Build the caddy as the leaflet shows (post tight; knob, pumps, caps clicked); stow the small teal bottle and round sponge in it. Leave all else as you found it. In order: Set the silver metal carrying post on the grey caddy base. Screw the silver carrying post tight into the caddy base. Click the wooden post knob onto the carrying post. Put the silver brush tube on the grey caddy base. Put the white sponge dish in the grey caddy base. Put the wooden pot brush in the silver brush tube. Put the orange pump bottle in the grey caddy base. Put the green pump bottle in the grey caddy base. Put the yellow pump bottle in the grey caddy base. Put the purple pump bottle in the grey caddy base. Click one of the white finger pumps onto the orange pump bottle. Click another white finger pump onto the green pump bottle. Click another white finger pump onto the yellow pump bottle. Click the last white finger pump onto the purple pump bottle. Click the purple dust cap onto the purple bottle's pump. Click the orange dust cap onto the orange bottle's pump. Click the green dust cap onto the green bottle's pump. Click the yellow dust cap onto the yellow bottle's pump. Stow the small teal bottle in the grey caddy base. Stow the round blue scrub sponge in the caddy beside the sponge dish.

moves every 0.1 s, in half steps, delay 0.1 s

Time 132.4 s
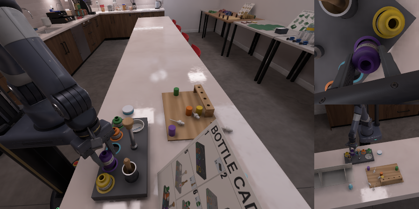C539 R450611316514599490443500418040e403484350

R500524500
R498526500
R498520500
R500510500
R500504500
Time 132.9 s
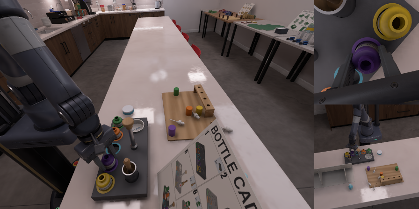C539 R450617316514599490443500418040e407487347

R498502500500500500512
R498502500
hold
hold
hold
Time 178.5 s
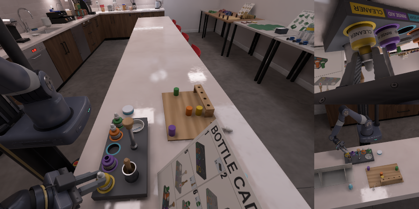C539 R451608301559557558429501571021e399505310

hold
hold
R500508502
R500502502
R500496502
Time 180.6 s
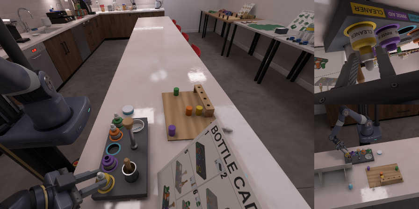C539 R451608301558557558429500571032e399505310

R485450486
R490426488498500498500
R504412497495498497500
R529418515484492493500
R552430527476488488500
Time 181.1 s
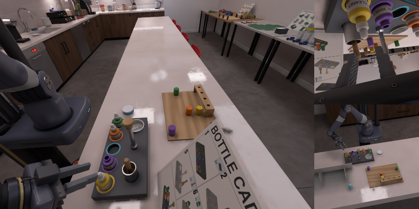C539 R450591299558558556429504570032e395497318

R563454533471486487500
R567478535469484485503
R569492534469482485500
R567498535469482485500
R567502533467482486500
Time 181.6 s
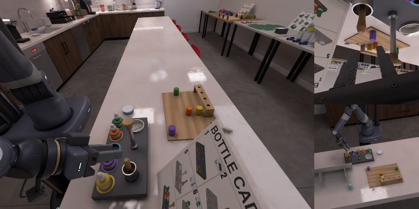C539 R468583308558566548421531554035e398490332

R565502533467482488500
R565500533470482489500
R567500535468482490500
R567502535468482490500
R567500535468480490500
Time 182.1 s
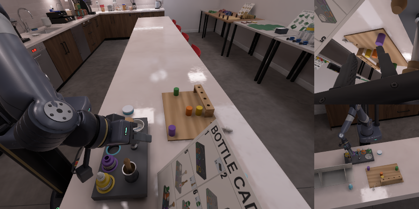C539 R486584317558572537419552527035e404488340

R567500533468480492500
R567500535468480492500
R565500533468478493500
R565500533468478493500
R567500535468478493500
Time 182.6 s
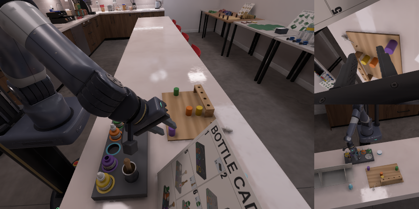C539 R504584326557578526421561493035e412489346

R567500535469478495500
R567500533469478497500
R565500533469478497500
R565500535469478497500
R565498535469476497500
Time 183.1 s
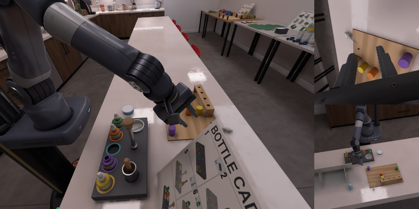C539 R523585335556582514428556460035e422493352

R567498533469476499500
R565500533472476501500
R565500533470476501500
R565500533470476501500
R565498533470476503500
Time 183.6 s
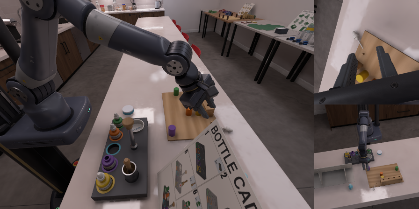C539 R541585345553585503440540431035e433501358

R565500533470476503500
R563500533472476503500
R563504533472476505500
R565518533473476507500
R563538531473476507500
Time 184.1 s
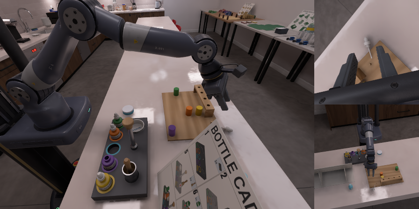C539 R559586354549586491457515411035e447514365

R551562523479480506500
R536582518484486503500
R519594507492494501500
R507594503
R500586498500498498500
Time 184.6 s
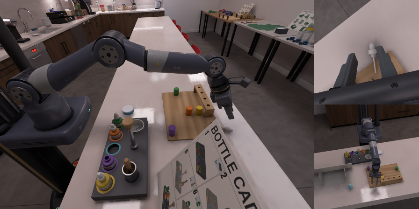C539 R570606359547587484468500405035e459537370

R498568498
R498538498
hold
hold
hold
hold
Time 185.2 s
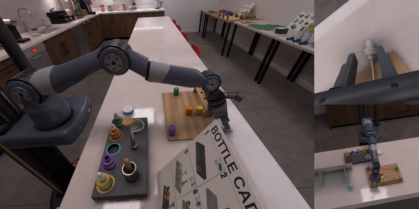C539 R570619359548587485469500405035e461543370

hold
R498498498
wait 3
R501508492500502500500
R506520487
R506530489
R505530493
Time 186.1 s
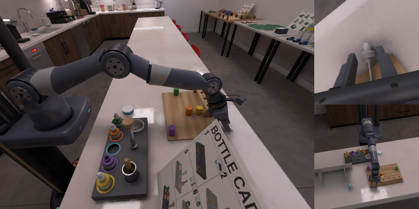C539 R571622357547587484468500405035e462546369

R504518497500500500500
R502508498
hold
hold
R498496500500500500465
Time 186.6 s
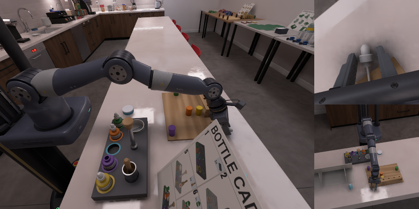C539 R572626356547587484468500405035e463552369

hold
hold
hold
R498494498
R496470499
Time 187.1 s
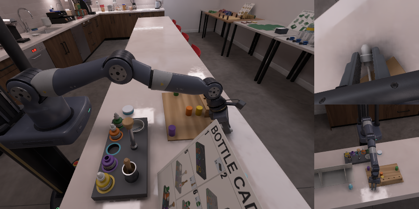C539 R572625356547587484468500405022e463552369

R486448500500504500500
R454454504502516502500
R420474506503526504500
R399488512503532504500
R392494519501536504500
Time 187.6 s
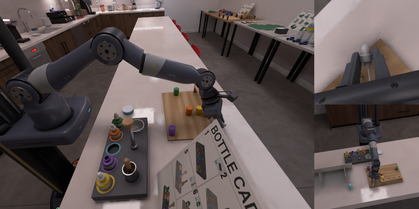C539 R560617357544587479456501410022e458535370

R389498528501538504500
R393498535500538502500
R398500543498540502500
R401498550498540500500
R405500560498540500500
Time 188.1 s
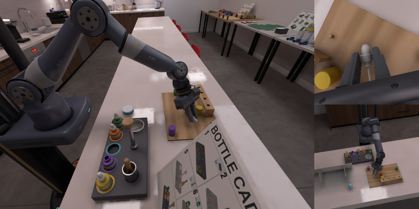C539 R532617367533588465427500432022e447515379

R410500565498538498500
R433518555498530498500
R459538534498518500500
R480538516498508500500
R493520505500502500519
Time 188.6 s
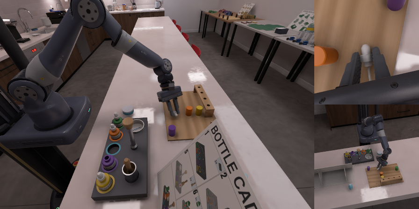C539 R515622380523587456412500453022e442512390

hold
R499502496
hold
hold
R498498500
hold
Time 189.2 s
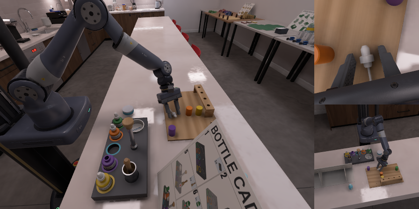C539 R514624380523587456412500453041e443513390

hold
hold
R494472503
R493450507502500502500
R495452505513502506500
R500468498526502512500
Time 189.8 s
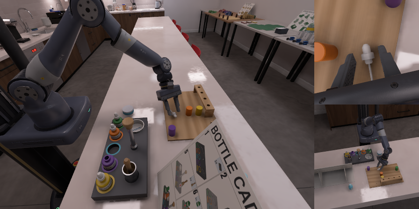C539 R514619381523587457412500453041e441510390

R501482494533502514500
R501494494533502514500
R501498494533502516500
R501498494535502516500
R499498496535502516500
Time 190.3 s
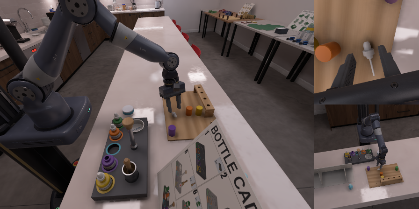C539 R514614381510598483411501454041e441507381

R499498496533502516500
R499498496533502516500
R499496494533502516500
R499496494533502516500
R499494496533502516500
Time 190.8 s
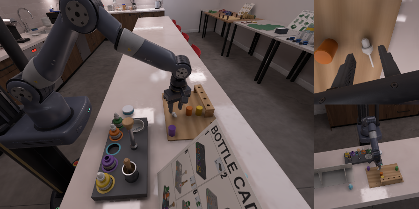C539 R514614380495599515410502456041e445512371

R499494496533502516500
R499494496533502516500
R499494496534502518500
R499498496534502518500
R496512501529502515500
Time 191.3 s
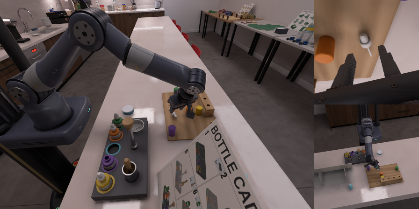C539 R515612379481587544409501458041e452522362

R495522505522502510500
R495518507513500506500
hold
hold
hold
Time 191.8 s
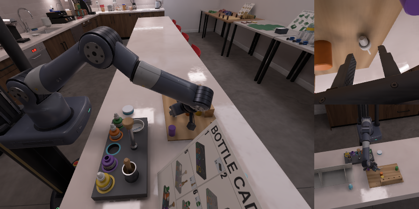C539 R514616380474577559409500459041e456532358

R495510505
R492524512500500502500
R493530516
R494528511
R495518507
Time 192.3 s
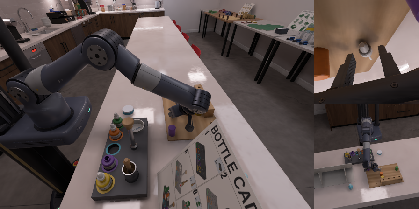C539 R514621382473576559409499459041e457534359

R496508503
hold
R498500500
R498500500500500500460
hold
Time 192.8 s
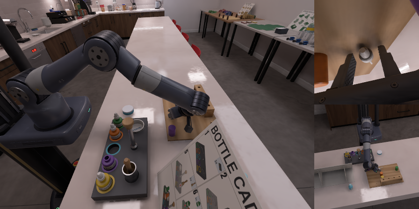C539 R513623383473576559409500459041e458535359

hold
hold
hold
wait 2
R498494498
R498488498
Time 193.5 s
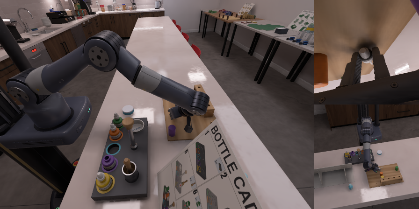C539 R513623383473576559409499459021e458535359

R498470498
R494450499498500498500
R474432492489498494500
R452430484480498489500
R435448477473500487500
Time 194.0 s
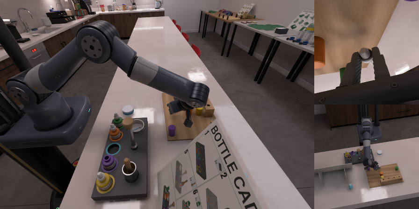C539 R511613382474579556409500459021e453526360

R426472473467500486500
R426484471465498486500
R427484468465498486500
R431486466467498486500
R434486461467500484500
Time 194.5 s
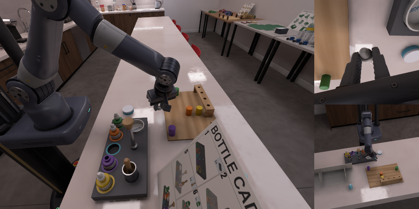C539 R493605375486594531409500458021e434500365

R437486456467500486500
R439484454465500486500
R443484451465500486500
R444482449467498484500
R447482444467498484500
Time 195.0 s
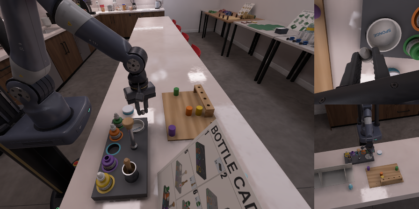C539 R476602363500600500409500459021e414487368

R451482442467500486500
R455484439465500486500
R456484435465500486500
R459482430465500484500
R461480428467502484500
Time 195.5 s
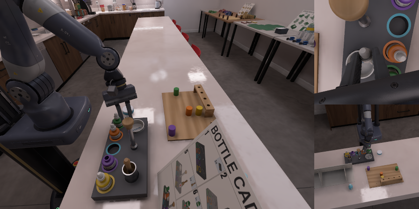C539 R463598347515594469409500457021e398481369

R464480425467502486500
R467480420465500486500
R469480418465500486500
R472484422467502486500
R476500435471502487500
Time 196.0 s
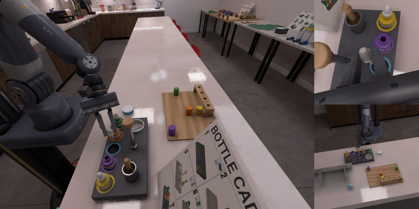C539 R453592327527577442409500457021e390479368

R483516452478500492500
R491514473489500496500
hold
R500500498
hold
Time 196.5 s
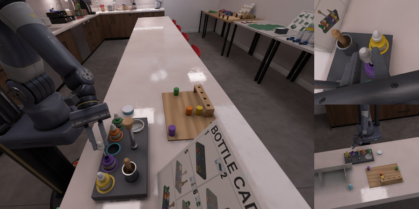C539 R450594316532565431409500458021e396480366

hold
hold
R500500500
R500502500
hold
hold
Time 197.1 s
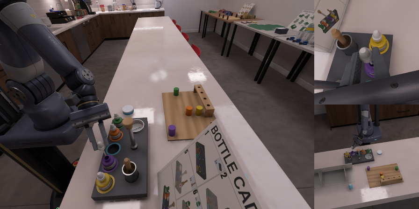C539 R450594316532565431409500458021e396480365

hold
R502504498
R501510496
R501522496
R498534498
R498542500
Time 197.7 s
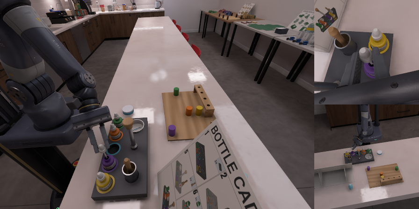C539 R450598316532565431409500458021e400481364

R498542500
R500534500
R500522500
R498514500
R498512500
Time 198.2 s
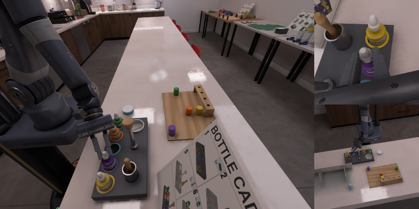C539 R450607316532565431409500458021e413487361

R498512500
R500512498
R500514500
R498516500
hold
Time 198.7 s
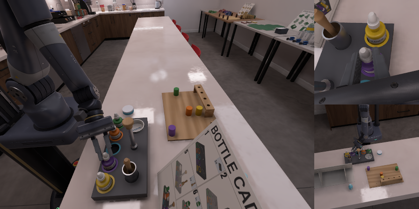C539 R450608316533563430409500458021e417489361

hold
R500510498
R500504498
R500498500
R498492500
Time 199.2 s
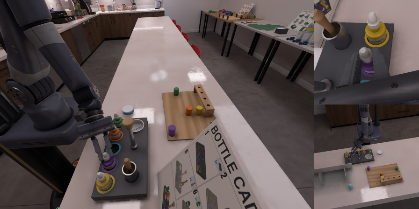C539 R450608316533564430409500458021e416488361

R498490500
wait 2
R500500500
hold
R500504500
R500508500
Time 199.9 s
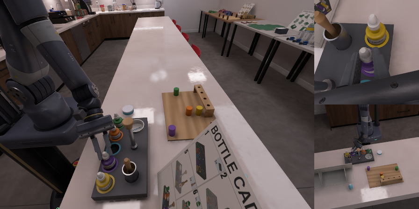C539 R450607316532564431409500458021e414487361

R500506500
R498502500500500500511
hold
hold
hold
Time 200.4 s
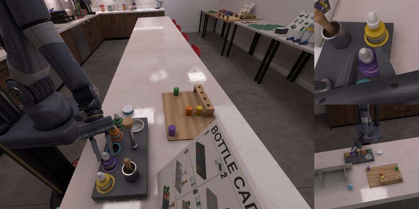C539 R450608316532564431409500458032e415488361

R500496500
R496476509
R494454521500500500517
R497448539504500501500
R506456558511500504500
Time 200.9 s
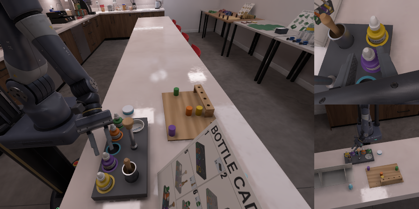C539 R449602319532565431409500458040e408484364

R526476577518500509500
R545496592526500512500
R565508588531500515500
R579510575533500516500
R590510559535500516500
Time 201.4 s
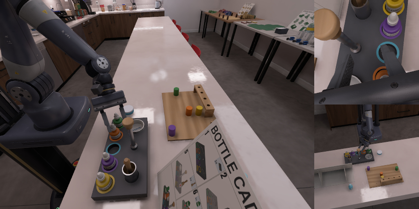C539 R460598341524581446409499458049e398481371

R595508542535500514500
R599508529535500516500
R604508522535500516500
R605506518535502516500
R604508514535500514500
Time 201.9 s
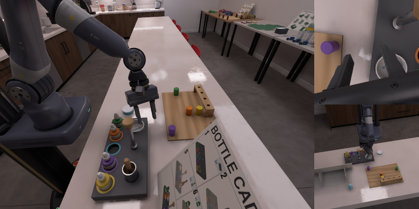C539 R487600351511596476409499458049e415487369

R595522511531500513500
R585536507526500512500
R556550504519500507500
R527556501511500502500
R508538501
